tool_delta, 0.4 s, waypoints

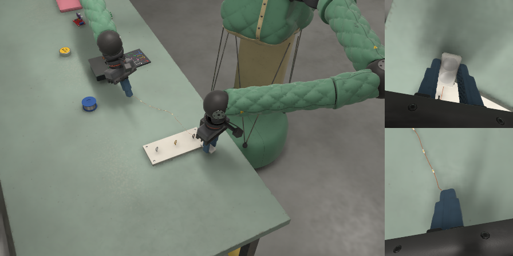R -212 1035 1116, 26 94 -22, -62 -1 -78, 0. L 89 1041 866, -5 100 5, -68 0 -73, 26. Camera 1876, 2 74 67, 100 -3 0

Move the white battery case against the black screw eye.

R468500499500500500500 L471494505499495491494
